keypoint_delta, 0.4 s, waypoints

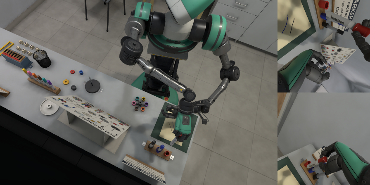R 264 847 183, -13 96 -24, -2 -24 -97, 11, tips 15 32 124, 24 58 125, 6 59 125, -10 43 56, -22 42 51. L 215 878 331, -91 -39 13, 41 -86 30, 32, tips 15 -23 124, 24 -71 125, 6 -70 125, -10 -41 66, -21 -39 59. Base. Camera 1072, 6 90 44, 100 -7 0

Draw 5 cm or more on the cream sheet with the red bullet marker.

R489526461495496485496500508t500510497i499496499m500495498r500500500l500500500 L499500500498503498502496501t500500500i500500500m500500500r500500499l501500500 B500500500
